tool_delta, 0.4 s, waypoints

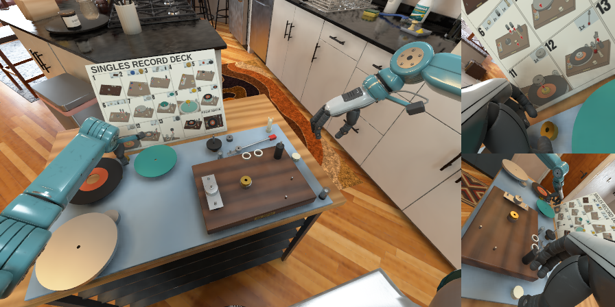R 274 388 416, 0 100 -1, -99 0 13, 38, tips 15 21 124, 24 74 125, 6 73 126. L -370 533 453, -1 100 0, 60 1 -80, 20, tips 17 -22 107, 17 -71 108, 6 -44 74. Base. Head -18 49. Camera 561, 0 75 66, 100 0 0

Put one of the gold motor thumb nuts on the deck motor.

R500500500500500500499t500500500i500500500m500500500 L501502514500500499501t500500500i500500500m500500500 B500500500
